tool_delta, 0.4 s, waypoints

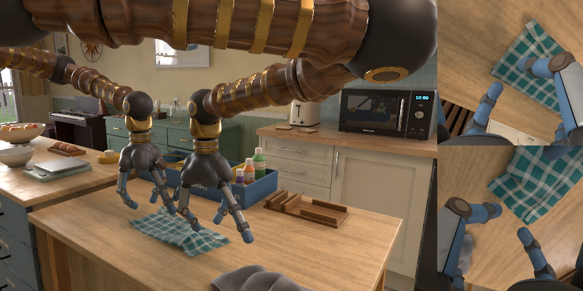R -30 358 720, 0 100 0, 78 0 63, 40, tips 0 -30 179, 146 0 157, 0 30 179, -146 0 157. L -224 372 881, 0 100 0, 72 0 69, 40, tips 0 30 179, 146 0 158, 0 -30 179, -146 0 157. Base. Camera 437, 0 23 97, 100 0 0

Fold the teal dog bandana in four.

R511482537500500500501i500500501m500500500r500500500 L492488525500500500501t500500499i500500499m500500501r500500500 B500500500
